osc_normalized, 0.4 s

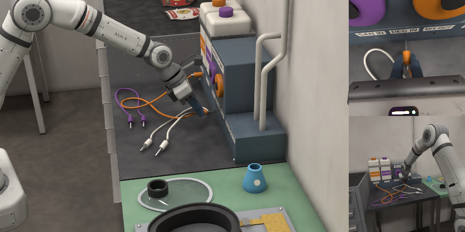R 713 -114 856, 49 -17 -85, -31 -95 1, 14. Base. Camera 9 -1464 1677, 37 80 -48, 90 -44 -4

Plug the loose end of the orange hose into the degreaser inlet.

[0.084, -0.027, 0.000, 0.000, 0.000, 0.000, 0.99, 0.000, 0.000, 0.000]
